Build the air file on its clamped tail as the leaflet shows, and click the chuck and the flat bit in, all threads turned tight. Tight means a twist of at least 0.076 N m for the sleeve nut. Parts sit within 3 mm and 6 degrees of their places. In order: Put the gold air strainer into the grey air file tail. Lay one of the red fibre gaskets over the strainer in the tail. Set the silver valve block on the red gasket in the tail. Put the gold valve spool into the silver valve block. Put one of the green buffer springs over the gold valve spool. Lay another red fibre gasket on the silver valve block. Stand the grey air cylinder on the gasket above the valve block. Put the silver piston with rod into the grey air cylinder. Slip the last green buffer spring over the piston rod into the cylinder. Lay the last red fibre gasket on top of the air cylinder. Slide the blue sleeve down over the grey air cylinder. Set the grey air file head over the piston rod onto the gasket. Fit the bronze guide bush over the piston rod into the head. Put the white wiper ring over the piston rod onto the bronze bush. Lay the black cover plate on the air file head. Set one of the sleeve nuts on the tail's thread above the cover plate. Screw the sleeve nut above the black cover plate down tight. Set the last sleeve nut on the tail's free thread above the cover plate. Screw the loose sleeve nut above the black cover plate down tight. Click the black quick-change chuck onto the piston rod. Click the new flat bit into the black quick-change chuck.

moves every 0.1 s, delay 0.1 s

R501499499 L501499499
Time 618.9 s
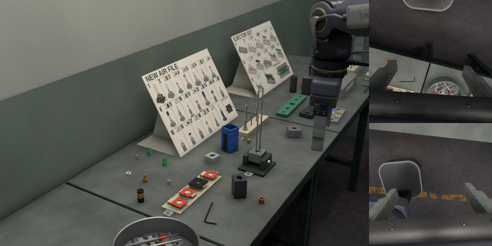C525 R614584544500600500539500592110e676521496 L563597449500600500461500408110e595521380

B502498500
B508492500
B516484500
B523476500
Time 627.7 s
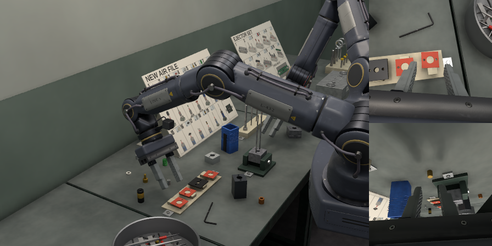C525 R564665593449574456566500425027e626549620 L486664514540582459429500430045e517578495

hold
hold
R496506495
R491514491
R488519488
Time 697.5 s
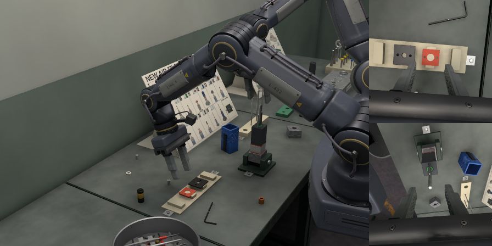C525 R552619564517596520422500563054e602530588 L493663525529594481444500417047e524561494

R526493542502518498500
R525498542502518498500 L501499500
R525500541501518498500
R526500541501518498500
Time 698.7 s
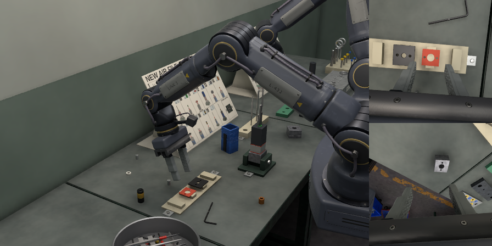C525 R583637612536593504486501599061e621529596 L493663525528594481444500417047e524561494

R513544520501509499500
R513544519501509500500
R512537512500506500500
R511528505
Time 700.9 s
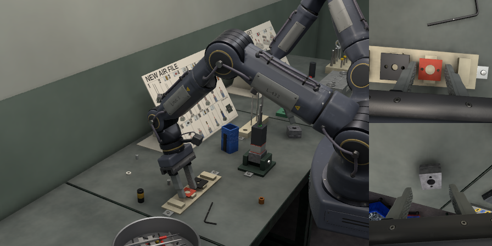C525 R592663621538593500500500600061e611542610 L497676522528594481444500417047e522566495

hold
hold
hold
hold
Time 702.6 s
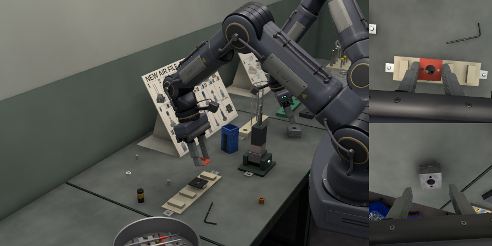C525 R592663621538593500500500600061e611542610 L510653532528594481444500417037e533550495

L531463523
L530464523
L530463523
L530464522
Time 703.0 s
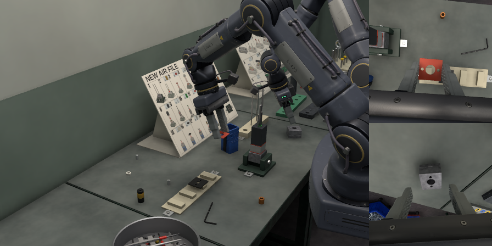C525 R592663621538593500500500600061e611542610 L524637542528594481444500417037e543542496

L532465524
L534469526
L536477528
L538486529
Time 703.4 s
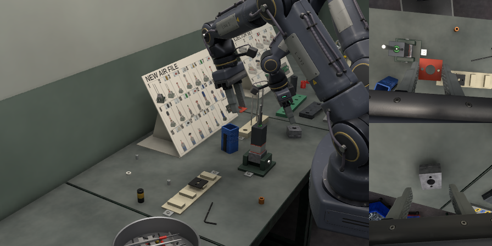C525 R592663621538593500500500600061e611542610 L537622552528594481444500417037e551537498

L533503524
L525517518
L514526510
L505526502
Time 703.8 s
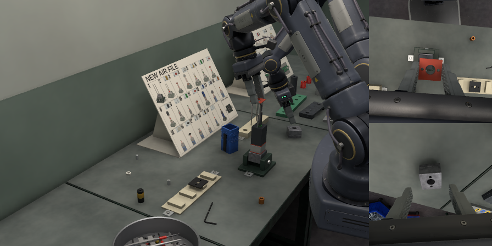C525 R592663621538593500500500600061e611542610 L552623563528594480444499417037e556538505

L500516498
hold
hold
hold
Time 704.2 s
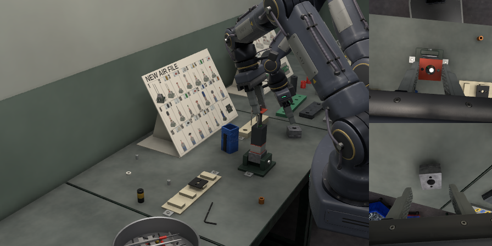C525 R592663621538593500500500600061e611542610 L553630564529594481444500417037e555540507

hold
L501503498
L502506498
L501507498
L501506499
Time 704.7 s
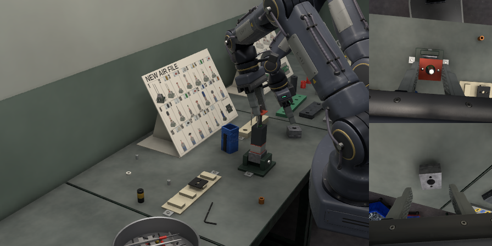C525 R592663621538593500500500600061e611542610 L553632564529594481444500417037e555541508

L501504499
hold
hold
L500510499
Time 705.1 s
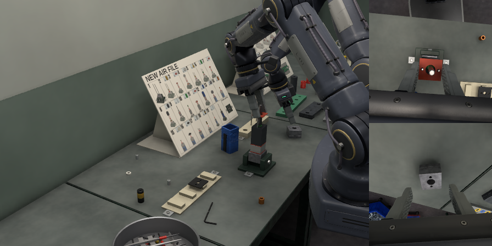C525 R592663621538593500500500600061e611542610 L553634564529594481444500417037e555541508

L500520499
L501520499
L501514498500500500510
L501507499
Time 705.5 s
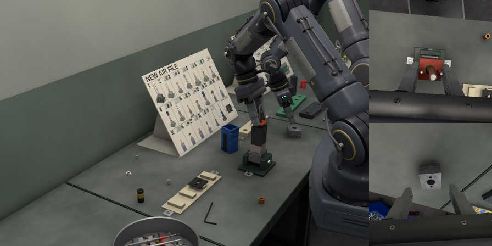C525 R592663621538593500500500600061e611542610 L553641564529594480444500417037e554544511

L500502499
hold
hold
hold
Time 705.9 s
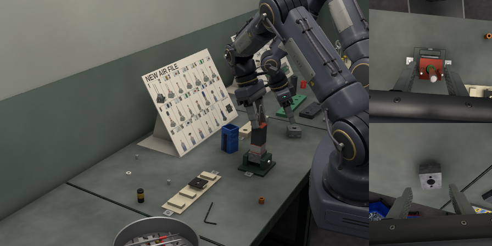C525 R592663621538593500500500600061e611542610 L553642564529594480444499417047e554545511

hold
hold
hold
hold
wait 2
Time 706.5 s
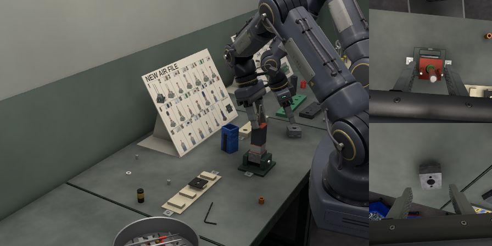C525 R592663621538593500500500600061e611542610 L553642564529594480444500417047e554545511

hold
hold
hold
hold
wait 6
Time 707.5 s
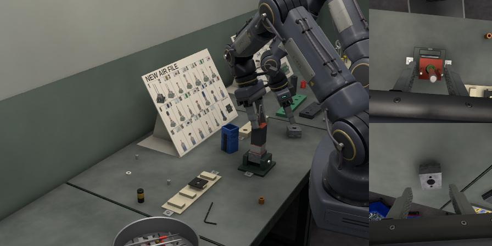C525 R592663621538593500500500600061e611542610 L553642564529594480444500417047e554545511

hold
hold
hold
L490492505
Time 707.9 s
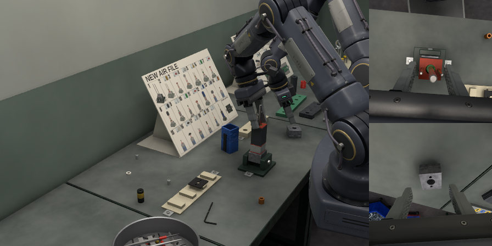C525 R592663621538593500500500600061e611542610 L553642564529594480444500417047e554545511

L481486512501503500500
L483490512501509501500
L491496510501515501514
L496499509501518501500
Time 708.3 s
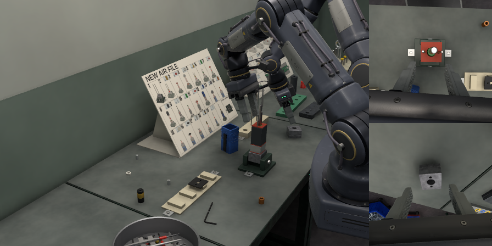C525 R591663621538593500500500600061e611542610 L547638569526594479437500422047e552547513

L496501508501518501500
L496501507501518501500
L496501508501518501500
L497501508501518501500
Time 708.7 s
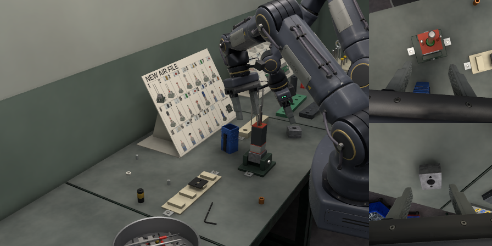C525 R592663621538593500500500600061e611542610 L545639573519595474418500443061e553552518

L496501508502518501500
L496501509502518501500
L496501509501518501500
L496501508501518501500
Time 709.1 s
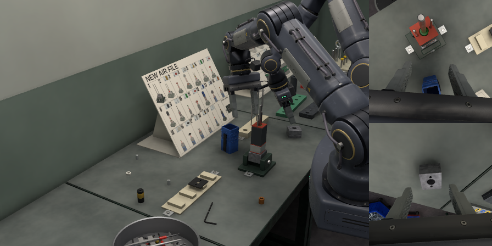C525 R592663621538593500500500600061e611542610 L543640577510595472405500467061e554555522

L496500509502518500500
L496500509502518500500
L496501508502518501500
L497501509502518500500
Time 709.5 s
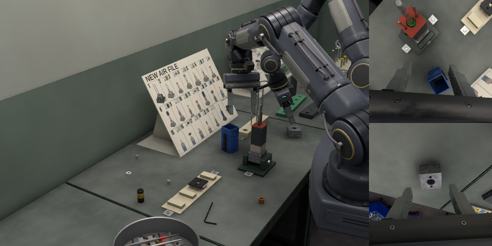C525 R592663621538593500500500600061e611542610 L541640582502596472400500494061e556559525

L497501509502518500500
L496500509502518500500
L496500509501518500500
L496501509501518500500
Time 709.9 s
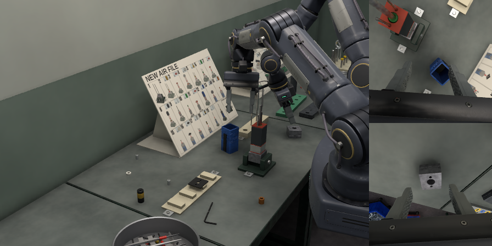C525 R592663621538593500500500600061e611542610 L540641586495597475403501522061e557561527

L496501509502518500500
L497500510502518500500
L497501509501518500500
L497501509501518499500
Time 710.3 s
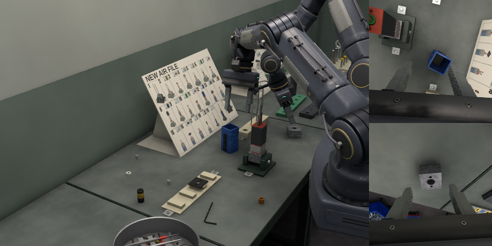C525 R592663621538593500500500600061e611542610 L538641591489597479413500549061e558563529

L496500510502518499500
L496500510502518499500
L497502508501516499500
L497511504501512500500
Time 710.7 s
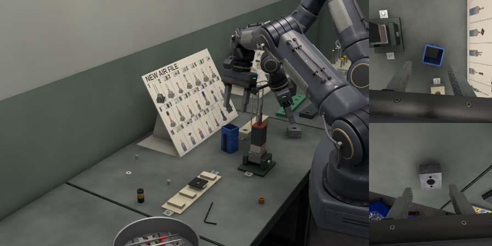C525 R592663621538593500500500600061e611542610 L537642596485598484429501570061e558565530

L497518501501507500500
L498513498
hold
hold
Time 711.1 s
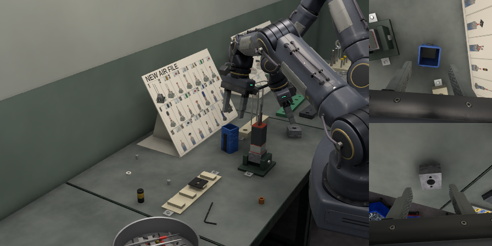C525 R592663621538593500500500600061e611542610 L535648597484598486436501577061e556568530

L501499499
L501499499500501500500
hold
hold
hold
